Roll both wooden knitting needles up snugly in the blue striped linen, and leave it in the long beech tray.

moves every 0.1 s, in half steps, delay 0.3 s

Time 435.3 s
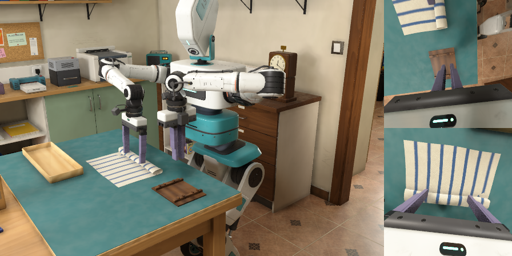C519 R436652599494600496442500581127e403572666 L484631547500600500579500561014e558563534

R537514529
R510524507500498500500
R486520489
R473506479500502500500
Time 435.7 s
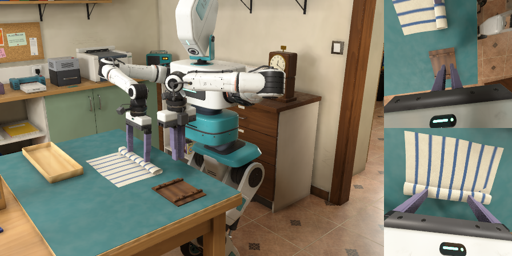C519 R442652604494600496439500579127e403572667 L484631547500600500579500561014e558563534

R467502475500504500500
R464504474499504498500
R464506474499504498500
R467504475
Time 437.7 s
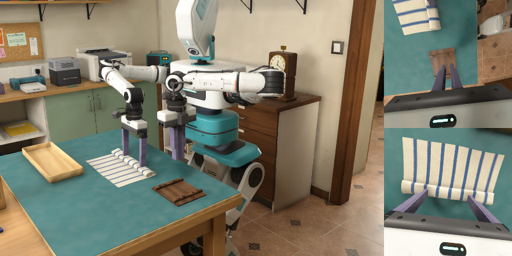C519 R435655598494600496439500579127e403574666 L484631547500600500579500561014e558563534

R478492481
R490480492
R497480497
hold
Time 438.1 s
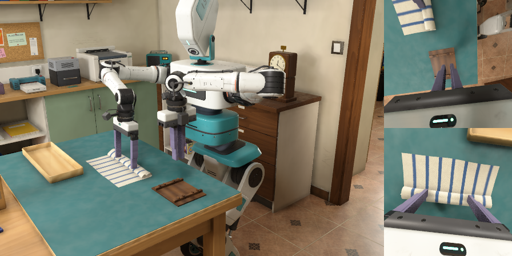C519 R428654593494600497441499581127e404575664 L484631547500600500579500561014e558563534

hold
hold
R522500519500496500500
R540502535500494500500
R529514526500496500500
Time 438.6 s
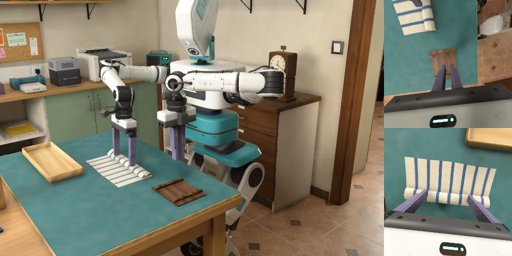C519 R427651593494600496441500581127e404574665 L484631547500600500579500561014e558563534

R505524506500498500500
R484520490
R473506479500502500500
R469504475
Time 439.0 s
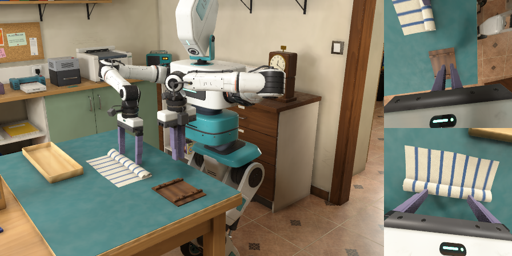C519 R433653597494600495439500579127e403574666 L484631547500600500579500561014e558563534

R466504474499504498500
R467504475e505498491
R470502476e505498491
R479490483497502499500
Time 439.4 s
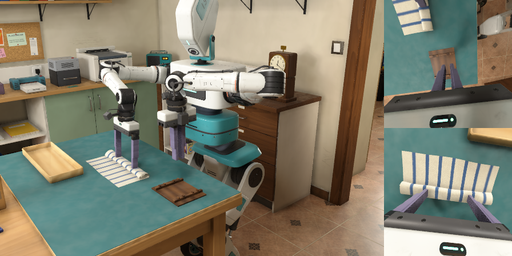C519 R427654593494600496440500580127e403576664 L484631547500600500579500561014e558563534

R493478494
R522482514500498500500
R543496531501494502500
R530512524
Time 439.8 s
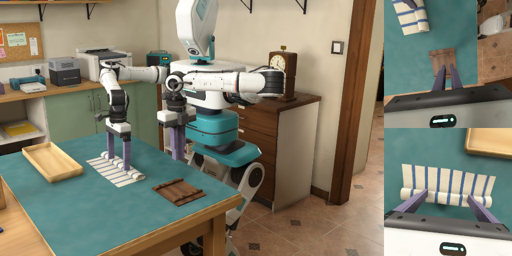C519 R422654589495600496441500581127e404575663 L484631547500600500579500561014e558563534

R507524506500498500500
R487520491
R473506479500502500500
R469504475
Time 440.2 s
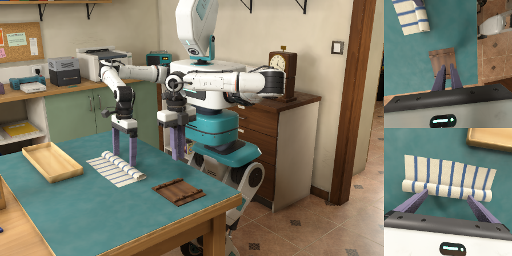C519 R428652594494600495439500580127e404574665 L484631547500600500579500561014e558563534

R466504474499502498500
R467504475499504498500
R468502477
R477492484
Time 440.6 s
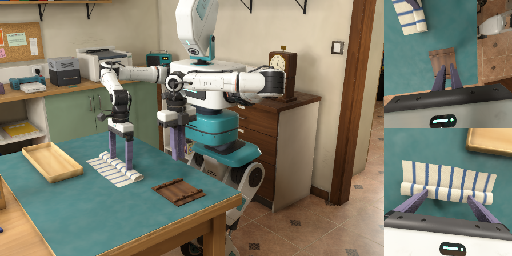C519 R423654590494600496440500580127e404576663 L484631547500600500579500561014e558563534

R493480494
R522482514498498501500
R543494531500494500500
R531514525
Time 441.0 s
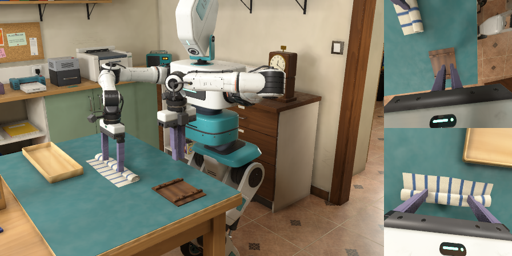C519 R417654585495600496441500581127e405577661 L484631547500600500579500561014e558563534

R507524506
R487520491
R473506479500502500500
R467504475500504500500
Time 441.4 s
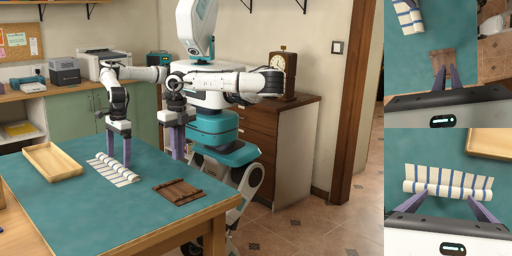C519 R423652590494600495439500579127e404575664 L484631547500600500579500561014e558563534

R466506474
R467506475500502500500
R468504477497502499500
R477490484497502499500
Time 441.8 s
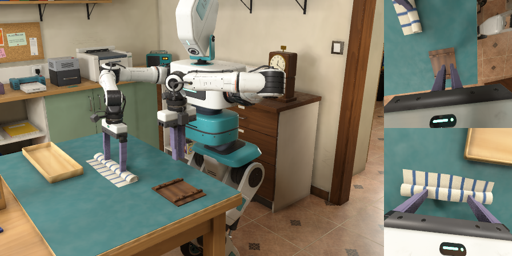C519 R418654586494600496440500580127e405577661 L484631547500600500579500561014e558563534

R490478492
R498480495
hold
hold
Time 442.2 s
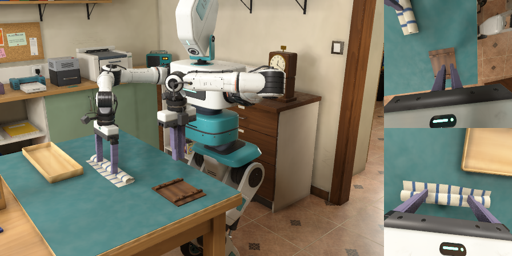C519 R412653582495600496442500581127e407578658 L484631547500600500579500561014e558563534

hold
R529500520500494500500
R553504535500488500500e489486520
R540514526
